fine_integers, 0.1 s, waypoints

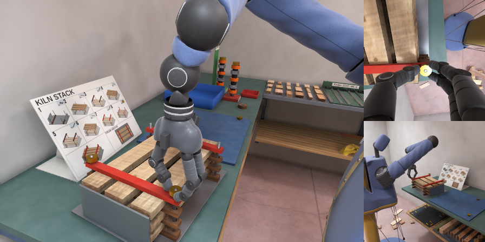R 475 254 1012, 0 0 -100, -100 -5 0, 17, tips 0 -21 176, 15 19 177, -15 20 177. Base. Camera 193 617 1372, 55 -74 -39, -79 -61 5
47494,25356,101230,22792,-21617,91,1740,0,-2058,17568,1517,1866,17691,-1517,1999,17702,0,0,0

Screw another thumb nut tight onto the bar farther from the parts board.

47494,25356,101030,17704,-25929,81,249,0,-227,16817,1517,643,17262,-1517,382,17117,2,72,-3
